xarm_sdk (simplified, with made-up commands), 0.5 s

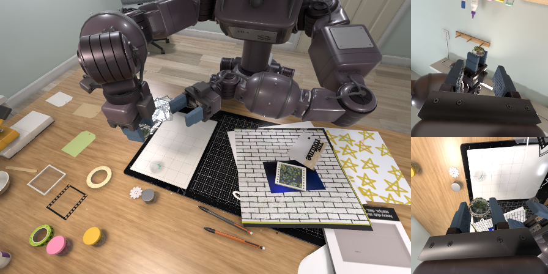R 926 -127 942, 0 -2 -100, -99 -13 0, 38. L 821 -74 914, 89 -45 0, 45 89 0, 58. Camera 1141 129 1272, -57 -25 -78, -36 93 -3
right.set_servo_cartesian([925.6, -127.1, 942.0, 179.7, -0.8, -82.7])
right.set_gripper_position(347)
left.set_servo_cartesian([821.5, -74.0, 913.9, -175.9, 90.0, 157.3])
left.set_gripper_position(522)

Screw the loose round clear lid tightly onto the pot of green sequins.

right.set_servo_cartesian([925.2, -132.5, 847.6, 179.9, -0.5, -97.2])
right.set_gripper_position(257)
left.set_servo_cartesian([775.9, -50.9, 914.2, 73.0, 90.0, 46.1])
